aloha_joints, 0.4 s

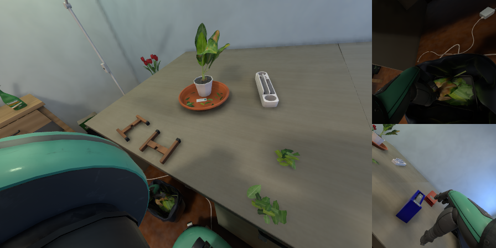R joints 0 28 64 123 93 -81 -43, 409 -452 879, 52 16 -84, 74 40 54, 96, tips 15 -12 123, 21 106 124, 4 106 125, -13 107 122, -28 104 102. L joints -8 24 8 43 42 -5 8, 139 514 259, -18 -10 -98, -70 -69 20, 0, tips 15 -36 125, 16 -53 126, 7 -45 63, -10 -43 56, -22 -42 51. Torso joints 116. Base. Head 43 31. Camera 198 61 1148, 43 58 -69, 65 -73 -21
[-0.132, 0.415, 0.132, 0.743, 0.738, -0.083, 0.140, 0.00, 0.015, -0.036, 0.125, 0.016, -0.053, 0.126, 0.007, -0.045, 0.063, -0.010, -0.043, 0.056, -0.022, -0.042, 0.051, -0.009, 0.497, 1.112, 2.153, 1.623, -1.421, -0.754, 1.00, 0.015, -0.012, 0.123, 0.021, 0.106, 0.124, 0.004, 0.106, 0.125, -0.013, 0.107, 0.122, -0.028, 0.104, 0.102, 0.116, 0.000, 0.000, 0.000, 0.752, 0.548]

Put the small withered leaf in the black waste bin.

[-0.132, 0.415, 0.132, 0.744, 0.738, -0.083, 0.140, 0.14, 0.015, -0.024, 0.125, 0.015, -0.067, 0.126, 0.007, -0.044, 0.067, -0.010, -0.042, 0.060, -0.022, -0.041, 0.053, -0.009, 0.497, 1.112, 2.153, 1.623, -1.421, -0.754, 1.00, 0.015, -0.012, 0.123, 0.021, 0.106, 0.124, 0.004, 0.106, 0.125, -0.013, 0.107, 0.122, -0.028, 0.104, 0.102, 0.116, 0.000, 0.000, 0.000, 0.752, 0.548]
